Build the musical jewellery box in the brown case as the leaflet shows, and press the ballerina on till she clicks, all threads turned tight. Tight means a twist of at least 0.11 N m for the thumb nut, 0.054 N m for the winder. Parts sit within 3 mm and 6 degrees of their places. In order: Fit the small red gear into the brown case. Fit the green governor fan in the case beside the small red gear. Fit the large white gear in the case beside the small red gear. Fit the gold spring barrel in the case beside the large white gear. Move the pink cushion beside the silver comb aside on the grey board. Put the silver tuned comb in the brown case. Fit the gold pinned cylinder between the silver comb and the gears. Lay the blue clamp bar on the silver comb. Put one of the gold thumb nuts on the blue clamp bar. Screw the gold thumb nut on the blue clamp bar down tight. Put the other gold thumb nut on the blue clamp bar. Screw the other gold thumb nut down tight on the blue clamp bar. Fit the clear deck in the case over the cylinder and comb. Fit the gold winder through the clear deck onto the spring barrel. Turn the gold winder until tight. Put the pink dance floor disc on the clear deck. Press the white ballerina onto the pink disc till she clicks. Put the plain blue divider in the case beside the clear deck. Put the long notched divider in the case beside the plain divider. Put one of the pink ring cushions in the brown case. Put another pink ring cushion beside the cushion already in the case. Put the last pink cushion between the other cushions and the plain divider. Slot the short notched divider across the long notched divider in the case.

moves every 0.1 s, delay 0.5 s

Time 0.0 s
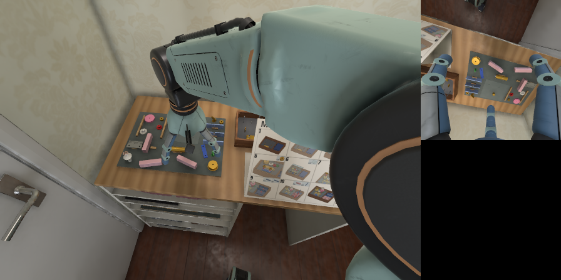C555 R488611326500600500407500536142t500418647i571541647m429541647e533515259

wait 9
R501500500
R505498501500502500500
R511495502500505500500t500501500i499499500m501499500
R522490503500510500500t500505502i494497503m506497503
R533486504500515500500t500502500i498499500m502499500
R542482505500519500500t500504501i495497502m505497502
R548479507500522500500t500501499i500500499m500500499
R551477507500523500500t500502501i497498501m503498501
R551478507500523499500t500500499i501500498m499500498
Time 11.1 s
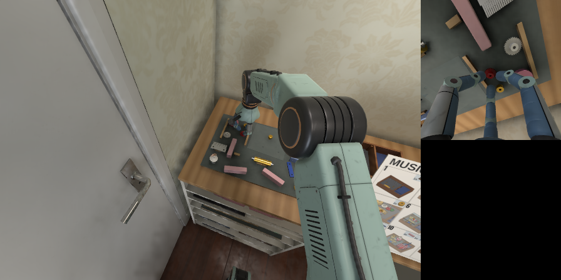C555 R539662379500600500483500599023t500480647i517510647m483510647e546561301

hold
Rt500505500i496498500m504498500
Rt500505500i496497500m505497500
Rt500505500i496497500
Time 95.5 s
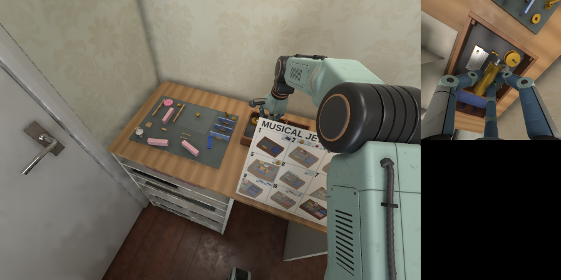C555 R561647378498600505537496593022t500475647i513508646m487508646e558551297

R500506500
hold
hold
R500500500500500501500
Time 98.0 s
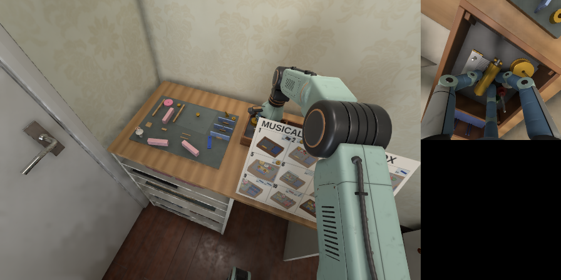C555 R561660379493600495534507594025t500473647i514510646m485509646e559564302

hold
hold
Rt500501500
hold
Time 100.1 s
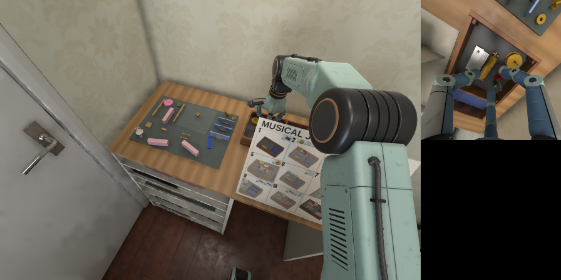C555 R561649379500600500535500594043t500470647i525515647m475515646e557554298

Rt500490497
hold
Rt500499499
R500499500t500501500i500501500m501500500
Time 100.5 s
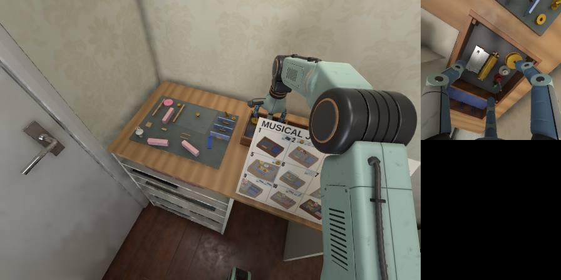C555 R561649379500600500535500594128t500427649i562536650m438536650e557554298

R499496500500499500500
R497492500500497500500t500502500i499500500
R493491501500494500500t500506502i494496503m506497503
R490492502500492500500t500505500i496497500m504498500
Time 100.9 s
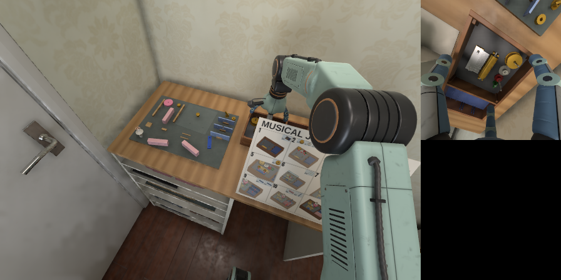C555 R561649379500600500535500594142t500418647i571540647m429541647e557554298

R487494502500490500500i497498499
R486496502500488500500t500502499
R485497502500487500500t500502500i498499499m502499499
R485499501500487500500t500503500i496498500m503498500
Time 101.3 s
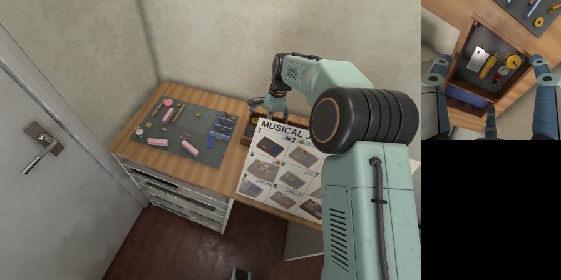C555 R560646379500600500532500595142t500420647i570541647m430540647e557553298

R485500501500488500500t500503500i496498500m503498500
R485500502500487500500t500503500i496498500m503498500
R485499502500487500500t500503500i496498500m503498500
R486499502500488500500t500508500i496498500m503498500
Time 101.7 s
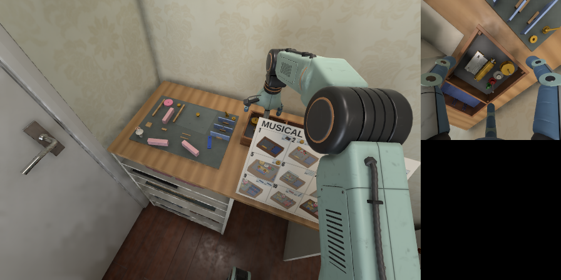C555 R554644380500600500516500599135t500425647i566538647m435538647e554553298

R485500501500487500500t500502500i496498500m503498500
R485500500500487500500t500508500i496498500m503498500
R485500500500487500500i496498500m503498500
R485500500500487500500t500508500i496498500m508495500
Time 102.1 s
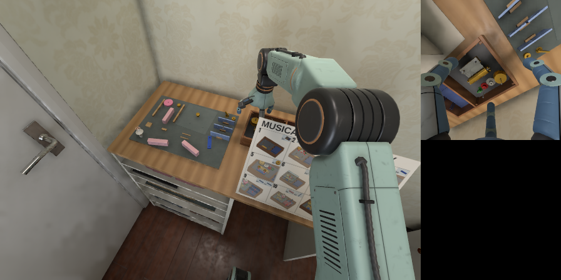C555 R548644381500600500496500600126t500429647i561535647m439535647e551553298

R485501499500487500500t500505500i496498500m503498500
R485500499500487500500t500506500i496497500m508495500
R484500498500487500500i496497500m503498500
R484500498500487500500t500506500i496497500m508496500
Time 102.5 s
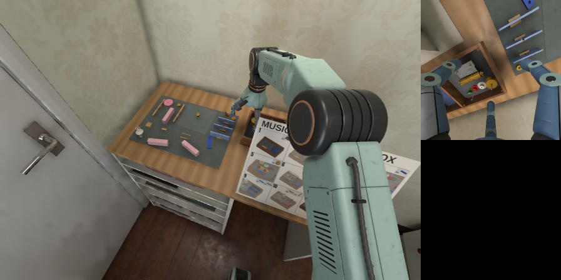C555 R542643381500600500477500597115t500436647i556533647m442533647e548554298

R485500497500486500500i496498500m504498500
R485500497500486500500t500505500i496498500m504498500
R484500496500486500500t500504500i496498500m504498500
R485500496500486500500t500506500i491495500
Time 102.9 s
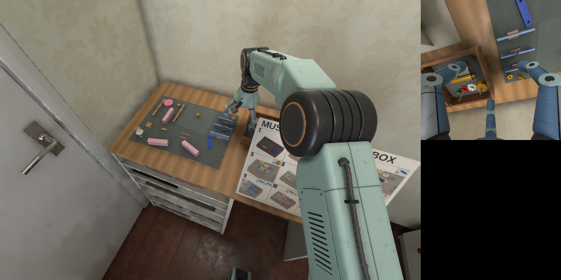C555 R535643381500600500458500591101t500444647i552530647m449529647e545555298

R485500495500486500500t500504500i496497500m504498500
R484500495500486500500t500504500i495497500m504498500
R484500495500486500500t500505497i496497499m504498499
R484500494500486500500t500505495m507496495
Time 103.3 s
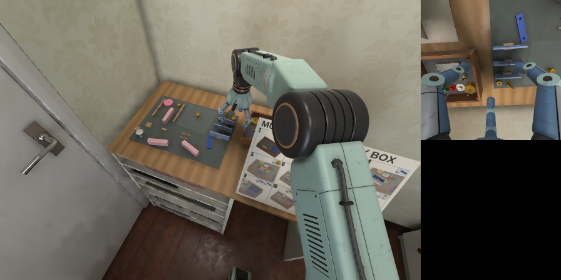C555 R527644379500600500438500579088t500450647i547527647m455526647e541554298

R485500494500486500500t500505495i496498497m504497498
R485499493500485500500t500505494i494497494m506497494
R484500493500485500500t500505494m505497494
R483501492500485500500t500504494i496498494
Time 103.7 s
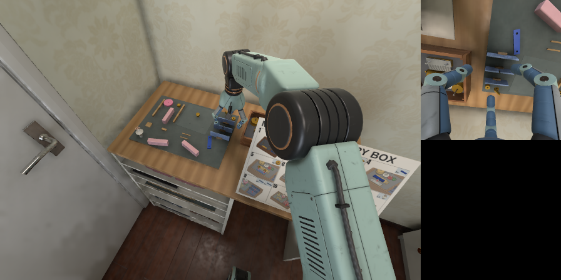C555 R521644377500600500425500566078t500455647i541524647m459524647e538553297

R484502492500485500500i496498494m504498494
R484503493500485500500t500506496i496498494m504498494
R484506492500485500500t500501499i496498495m504498495
R484509492500486500500t500507498i496498497m504498498
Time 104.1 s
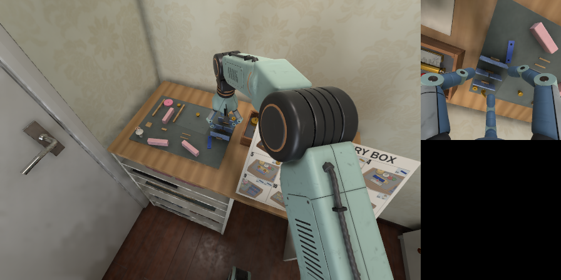C555 R514643374500600500411500545060t500463639i533519641m467519641e534551295

R485512493500486500500i496498498m504497499
R487517494499488500500t500506499i496498500m504497500
R490523495500491500500t500499500i496497500m503498500
R493525497500493500500t500499500m502499500
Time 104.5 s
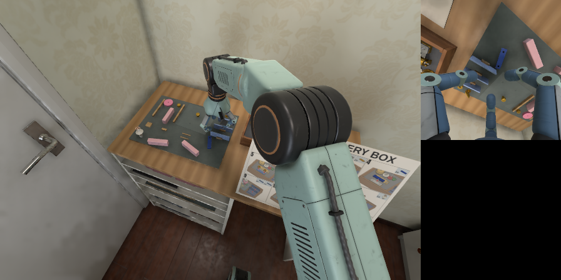C555 R507645371500600500403500524049t500468634i528517634m472516633e531550294

R496520498t500501500
R498513500
R500506500
hold
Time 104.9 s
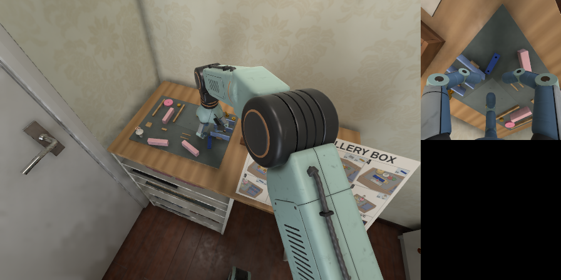C555 R502651369500600500400500508039t500473633i525515633m476514633e528552294

hold
R500500500
R500506500
R501512500
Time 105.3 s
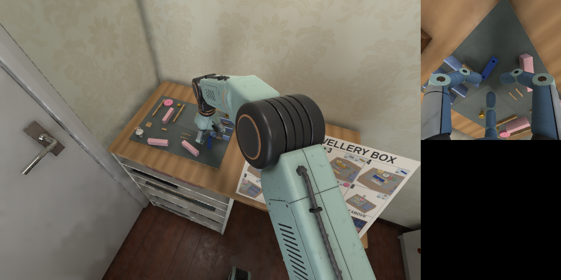C555 R500658368500600500400500503036t500474633i522513633m477513633e527556296

R501519500500501501500
R500522500
R500519499
R500513500
R500506500
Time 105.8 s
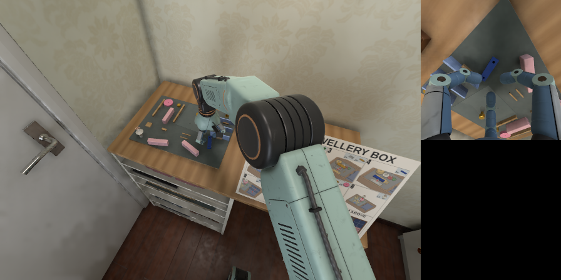C555 R500660368500600500400500503036t500474633i522513633m477513633e527557296

R500502500
hold
hold
Rt500504500i495498500m504497500
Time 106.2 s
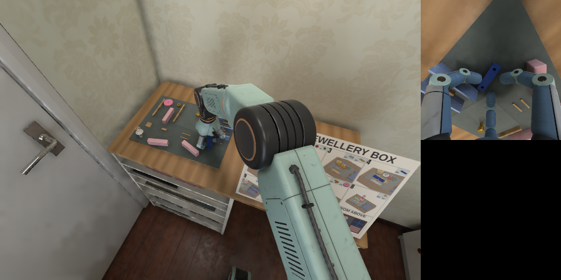C555 R500668368500600500400500504036t500474633i522513633m477513633e526561298

hold
Rt500504500i495497500m504497500
Rt500504500i495497500m505498500
Ri496497500m505498500
Rt500504500i495497500m505498500
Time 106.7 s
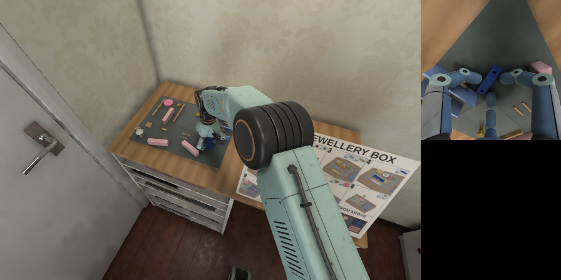C555 R500669368499600500400499504034t500475633i522512633m478513633e526562298

Rt500504500i495497500m504497500
Rt500499499i500500499m504497500
R500501500m505497500
R500502500m505496499
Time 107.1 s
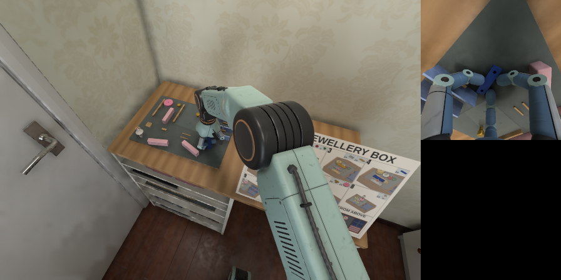C555 R500669368499600500400499504022t500480633i515509633m484510633e526562298

Rt500503499i497498499m501498498
Rt500505498i494496497m502497496
hold
Rt500504499i497496498
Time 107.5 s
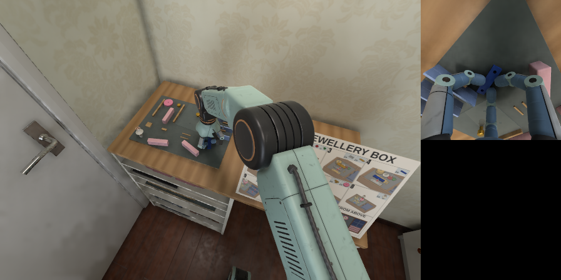C555 R500669368499600500400499504018t500480633i513508633m487508634e526561298

R500501500m501496498
Ri499496499
hold
hold
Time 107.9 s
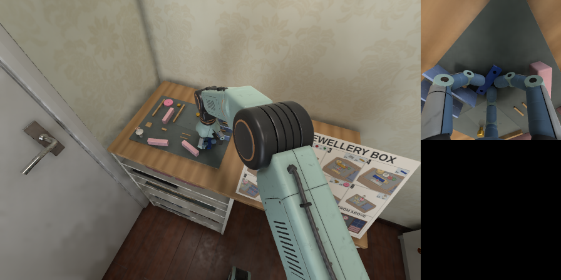C555 R500670368500600500400500504016t500480632i511508632m489508632e526562298

R500497500
R500491500
R500484500
R500481500500500499500i498498498m502498498
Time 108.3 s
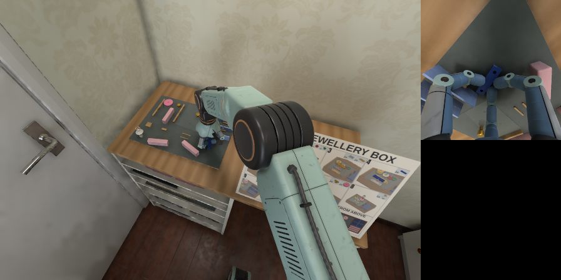C555 R500670368500600500400500504015t500480632i510508632m490508632e526562298

R500484500
R500490500
R500495500
R500498500
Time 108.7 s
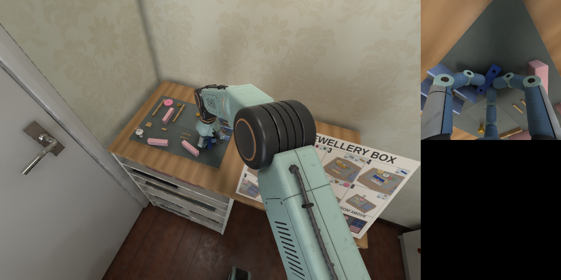C555 R501667368500600500400500504014t500480634i510507632m490507631e527561298

hold
hold
R501494500500501500500
R504487501500503500500
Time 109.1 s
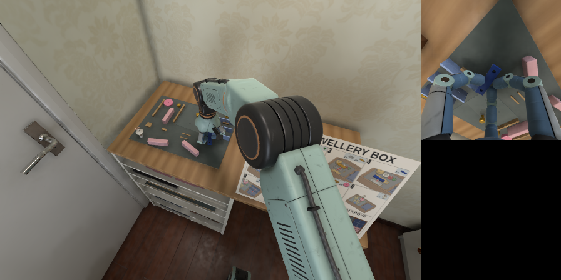C555 R501661368500600500400500504013t500480634i509507631m491507631e527557296

R514481505499512501500
R526478510497524501500
R539483515496536501500
R548492517495545500500
R553497516494549499500
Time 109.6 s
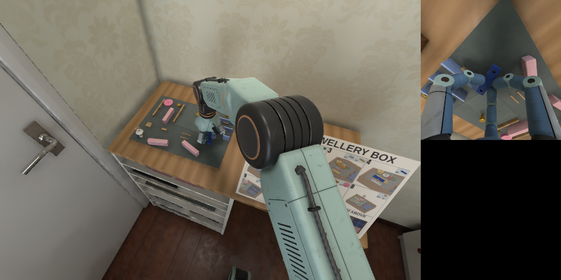C555 R501660368500600500400500505013t500480634i509507631m491507631e527556296

R554499512493550499500
R553501505493549498500
R551501500493548496500
R547500495493545496500
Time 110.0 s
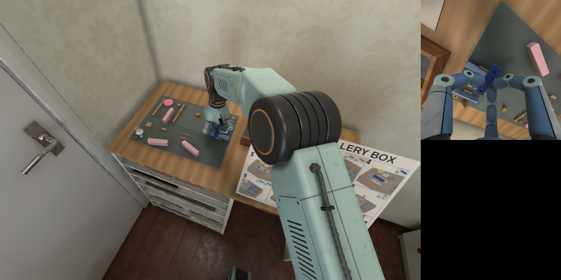C555 R514652372498600496411500545013t500480634i509507631m491507630e536556298

R542500491494541496500
R536500488495535496500
R528500488495527496500
R518500492496518497500
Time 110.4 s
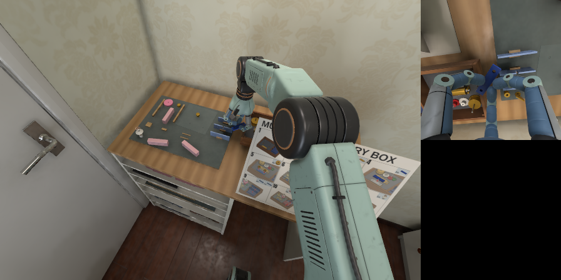C555 R534651376495599489457508590013t500480634i509507631m491507630e545561301

R511500495498511498500
R505500497499505499500
hold
hold
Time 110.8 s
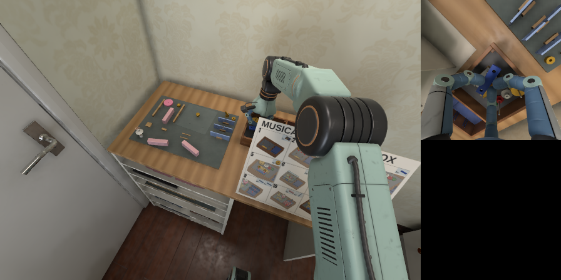C555 R554651372492598483522518596013t500480634i509507631m491507630e556559301

hold
R500504501499500501500
R500509501
R500515501498499502500
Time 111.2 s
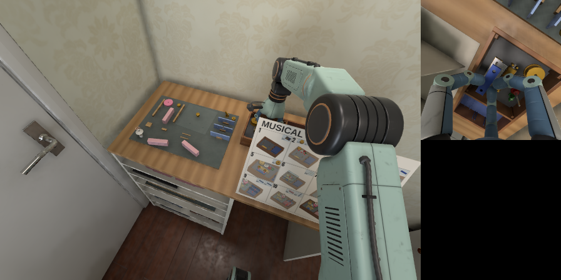C555 R558651369492598481536520591013t500480634i509507631m491507630e558559300

R500518500497499503500
R500515500
R500509500
R500504500
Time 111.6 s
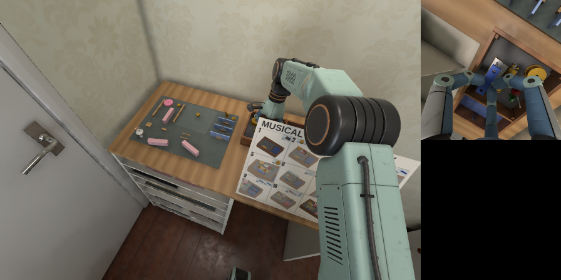C555 R558652370491598480536521591013t500480634i509507631m491507630e558560301

hold
hold
hold
R500501500
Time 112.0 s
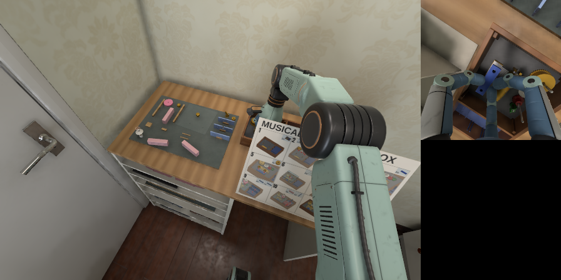C555 R558659370489597478535525590013t500480634i509507631m491507630e559566303

R500502500499500501500
R500502500498500501500
R500503500498500501500
R500503500498500501500
R500503500498500501500
R500502500
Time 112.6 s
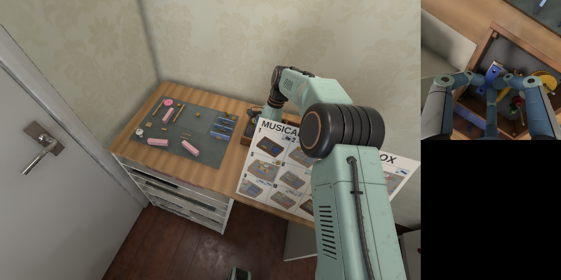C555 R558659370489597478535525591013t500480634i509507631m491507630e559567303

R500502500498500500500
R500502500
hold
hold
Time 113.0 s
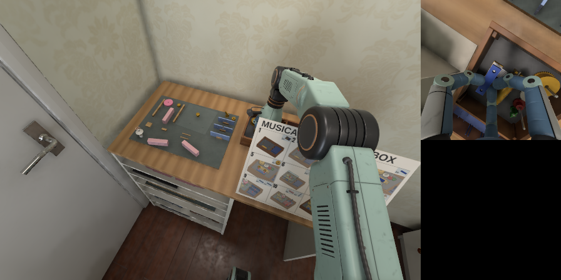C555 R558661370487596475534528590013t500480634i509507631m491507630e559570304

hold
Rt500503497i502499500m499499500
Rt500499499i507502502m493502502
Rt500495500i512505502m488505502
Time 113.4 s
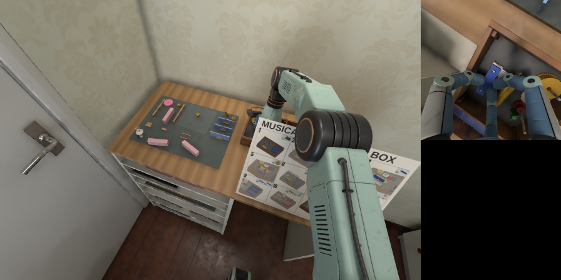C555 R558661370487595473534530589013t500480634i509507631m491507630e559573305

Rt500495501i512505502m488506502
Rt500496500i507504501m490506502
Rm493505501
hold
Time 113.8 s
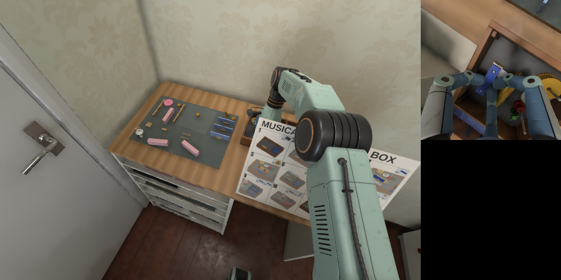C555 R558661370487595473534530589013t500480634i509507631m491507630e559573305

hold
hold
Rm499502501
hold
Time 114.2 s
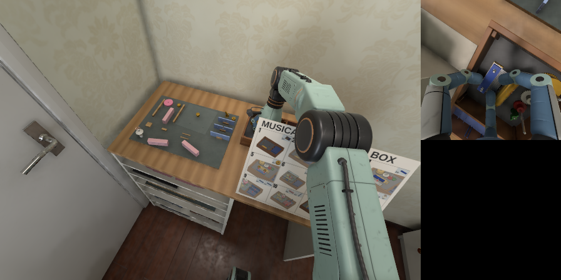C555 R558661370487595473534530589033t500475633i521512633m479511632e559573305

hold
R500495500m500502502
R500489500m501502502
R500481500m502500500
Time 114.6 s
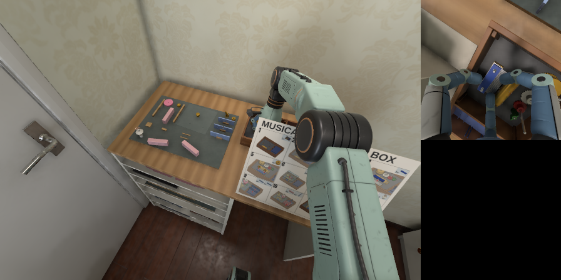C555 R558661370487595473534530589036t500475633i521512633m476513632e559573305

R498477502501501499500m502498499
R492477508507508495500
R485483514512515491500
R482488516514517490500
R484494515513516491500
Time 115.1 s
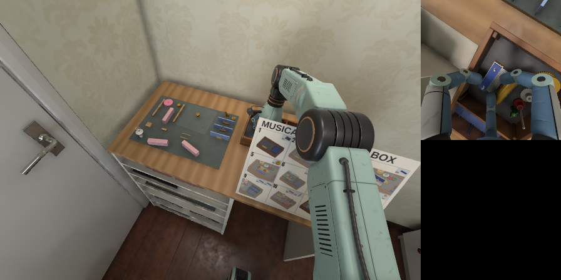C555 R558658370487595473534530589036t500475633i521513633m476515634e559570304

R489497511511511494500
R494499506507507497500
R497499503
R499500501501501499500
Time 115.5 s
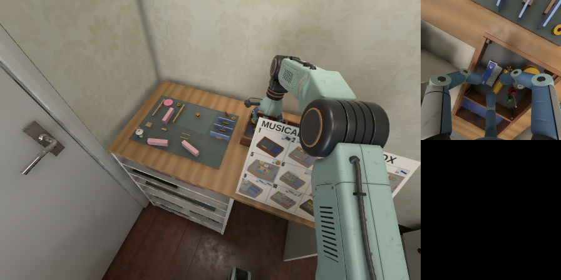C555 R554650373491598483546519587035t500475633i521513633m478513633e556561301

hold
hold
Ri501500500
Rt500494505i506503505m495503505
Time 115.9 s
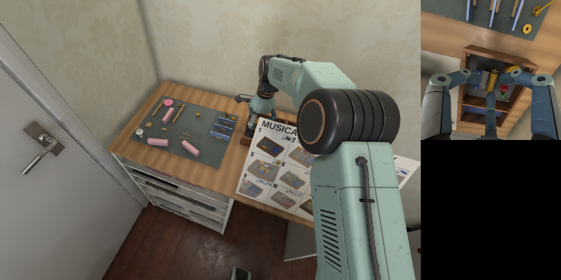C555 R550649379499600500562501578035t500475633i521513633m478513633e552554298

Rt500479513i521512514m480512514
Rt500458515i534519515m467519515
Rt500457509i539522509m462522509
Rt500465500i527516501m473516501
Ri518511497m482510497
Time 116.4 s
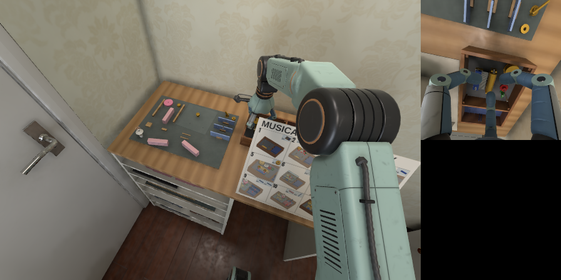C555 R549649379500600500562500578035t500475633i522513633m478513633e551553298

Ri508505498m491505498
hold
Rt500499500
hold
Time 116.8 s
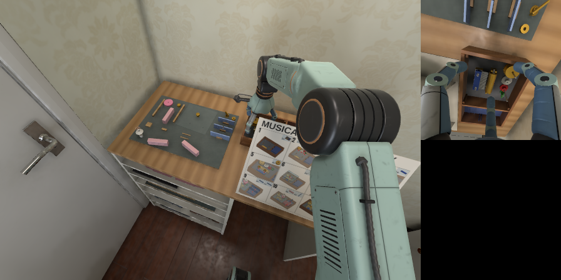C555 R549649379500600500562500578108t500437649i553530649m447531649e551553298

hold
B500502500
B500506500
B501510500
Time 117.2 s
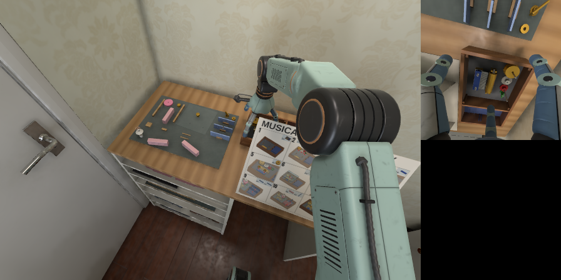C555 R550649379500600500562500578142t500419646i571541647m429541647e551553298

B501513500
B501516500
B501519500
B501522500
